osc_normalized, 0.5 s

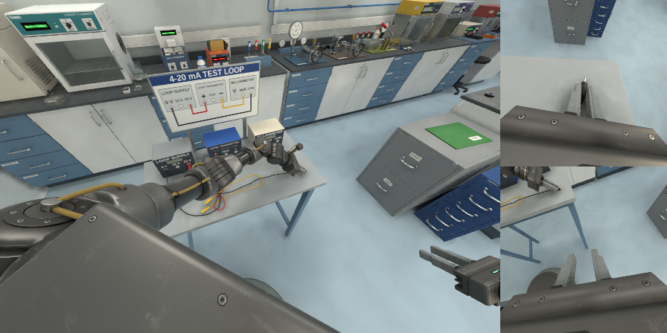R 429 -362 167, 54 46 -71, 64 -76 0, 30. L 711 14 15, 40 -64 -66, -85 -53 0, 11. Head 25 49. Camera 120 32 659, 59 27 -76, 42 -91 0

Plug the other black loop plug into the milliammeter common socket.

[0.001, 0.001, 0.000, 0.000, 0.000, 0.000, 0.46, 0.009, 0.011, 0.166, -0.032, 0.006, 0.089, 1.00, 0.000, 0.000]
